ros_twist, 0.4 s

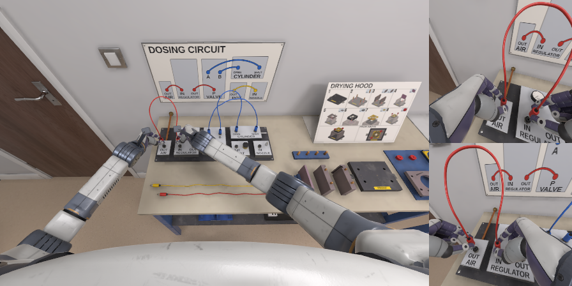R 606 165 94, 6 64 -77, 100 -9 0, 3, tips 15 34 125, 16 60 126, 6 44 66, -10 42 59, -21 41 53. L 602 249 94, 37 -53 -77, -82 -58 0, 3, tips 16 -33 125, 16 -59 126, 6 -44 66, -10 -42 58, -21 -41 53. Base. Head 0 55. Camera 122 0 754, 57 0 -82, 0 -100 0

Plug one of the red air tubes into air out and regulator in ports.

right_twist: {linear: {x: -0.003, y: 0.000, z: -0.017}, angular: {x: -0.02, y: -0.03, z: 0.01}}
right_gripper: {position: 0.000}
right_thumb: {thumb_x: 0.000, thumb_y: 0.000, thumb_z: 0.000}
right_index: {index_x: 0.000, index_y: 0.000, index_z: 0.000}
right_middle: {middle_x: 0.000, middle_y: 0.000, middle_z: 0.000}
right_ring: {ring_x: 0.000, ring_y: 0.000, ring_z: 0.000}
right_little: {little_x: 0.000, little_y: 0.000, little_z: 0.000}
left_twist: {linear: {x: 0.000, y: 0.001, z: -0.020}, angular: {x: 0.04, y: -0.01, z: 0.00}}
left_gripper: {position: 0.000}
left_thumb: {thumb_x: 0.000, thumb_y: 0.000, thumb_z: 0.000}
left_index: {index_x: 0.000, index_y: 0.000, index_z: 0.000}
left_middle: {middle_x: 0.000, middle_y: 0.000, middle_z: 0.000}
left_ring: {ring_x: 0.000, ring_y: 0.000, ring_z: 0.000}
left_little: {little_x: 0.000, little_y: 0.000, little_z: 0.000}
cmd_vel: {linear: {x: 0.000, y: 0.000}, angular: {z: 0.000}}
head: {pan: 0.00, tilt: 0.00}
